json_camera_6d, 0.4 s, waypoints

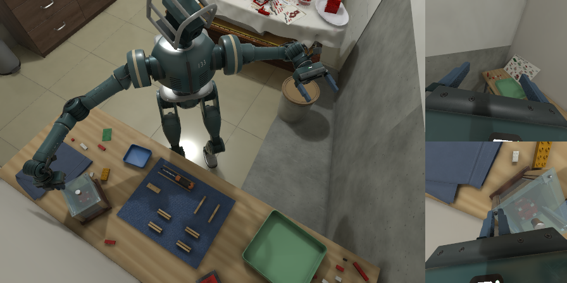R -688 207 1210, -1 49 87, 99 -14 9, 10. L 407 -179 999, 38 87 -32, -92 33 -20, 110. Base. Camera 1308, 1 -48 -88
{"right": {"position": [-0.688, 0.207, 1.210], "rotation": [-0.166, -0.860, 0.483, 0.986, -0.137, 0.094], "gripper": 0.010}, "left": {"position": [0.407, -0.179, 0.999], "rotation": [0.069, -0.373, -0.925, -0.921, 0.332, -0.202], "gripper": 0.110}, "base": [0.000, 0.000, 0.000]}

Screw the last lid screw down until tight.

{"right": {"position": [-0.686, 0.207, 1.212], "rotation": [-0.168, -0.862, 0.479, 0.986, -0.140, 0.094], "gripper": 0.023}, "left": {"position": [0.408, -0.178, 1.000], "rotation": [0.069, -0.373, -0.925, -0.921, 0.332, -0.203], "gripper": 0.110}, "base": [0.000, 0.000, 0.000]}
